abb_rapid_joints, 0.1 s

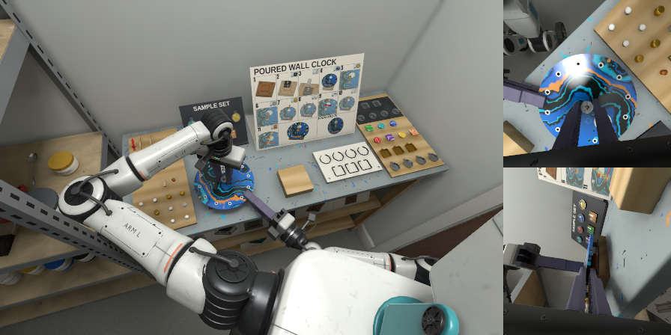R joints 47 0 -104 91 -57 -34 16, 336 309 43, 39 92 0, 0 0 -100, 6. L joints 58 85 -56 118 -91 93 36, 355 401 63, 0 -1 -100, -5 100 -1, 24. Torso joints 353. Base. Camera 23 207 744, 51 16 -85, 36 -93 4
T_ROB_R: MoveAbsJ [47.1,-0.3,-103.5,91.1,-57.2,-34.3,16.0], vmax, fine, tool0;
T_ROB_R: g_MoveTo 5.8;
T_ROB_L: MoveAbsJ [58.1,84.9,-55.6,118.5,-90.7,93.4,35.9], vmax, fine, tool0;
T_ROB_L: g_MoveTo 23.6;
Set_torso [352.6];
Set_base [0.0,0.0,0.0];

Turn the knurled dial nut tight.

T_ROB_R: g_MoveTo 0.0;
T_ROB_L: MoveAbsJ [57.5,84.6,-54.9,118.8,-91.3,93.8,9.9], vmax, fine, tool0;
T_ROB_L: g_MoveTo 0.3;
